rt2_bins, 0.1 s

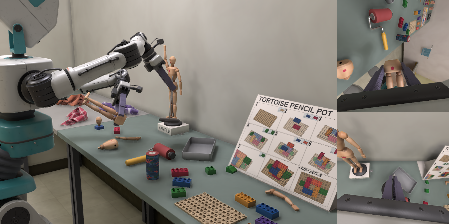R 678 -185 278, 48 -30 -82, -37 -92 12, 5. L 425 -115 168, -56 -61 -57, -6 -65 76, 59. Base. Camera -455 -1367 576, 66 71 -24, 73 -69 -1

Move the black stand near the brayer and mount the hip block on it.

0 128 129 128 128 128 128 254 128 128 128 128 128 128 157 127 128 126
